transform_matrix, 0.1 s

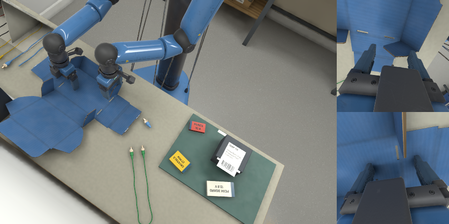R 525 -147 836, 7 1 -100, 10 -99 0, 92. L 444 59 905, -2 0 -100, -99 -11 2, 74. Base. Camera 758 468 1754, -41 -18 -89, -62 77 13
right matrix: 0.992 0.103 0.074 0.525 0.103 -0.995 0.008 -0.147 0.074 -0.001 -0.997 0.836; gripper: 0.092
left matrix: 0.113 -0.993 -0.015 0.444 -0.994 -0.113 -0.004 0.059 0.002 0.016 -1.000 0.905; gripper: 0.074
base: 0.000 0.000 0.000

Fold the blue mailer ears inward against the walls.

right matrix: 0.984 0.112 0.135 0.523 0.110 -0.994 0.019 -0.147 0.136 -0.004 -0.991 0.822
left matrix: 0.113 -0.994 -0.002 0.462 -0.994 -0.113 0.004 0.061 -0.004 0.002 -1.000 0.898; gripper: 0.069
